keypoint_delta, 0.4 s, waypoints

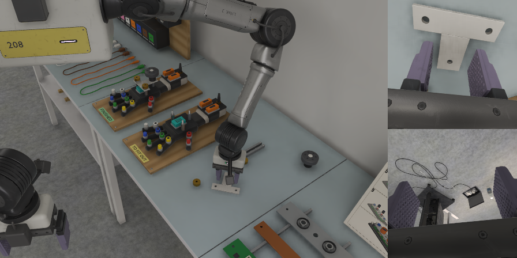R -295 622 386, 0 100 0, 99 0 12, 94. L 105 931 814, 0 100 0, -97 0 25, 46. Base. Camera 958, 0 67 74, 100 1 0

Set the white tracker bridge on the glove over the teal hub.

R500500500 L500514500500500500500499500 B500500500
